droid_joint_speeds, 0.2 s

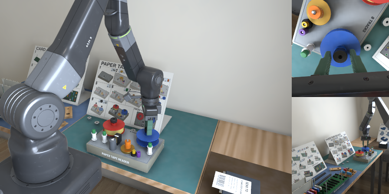R joints 13 48 103 0 29 -136, 452 -155 854, 0 0 -100, 84 54 0, 39. Torso joints 510. Base. Camera -298 -470 1389, 82 36 -43, 42 -91 4

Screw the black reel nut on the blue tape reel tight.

[-0.01, 0.00, 0.00, -0.03, 0.02, -1.69, 1.00, 0.000, 0.000, 0.000, 0.00]
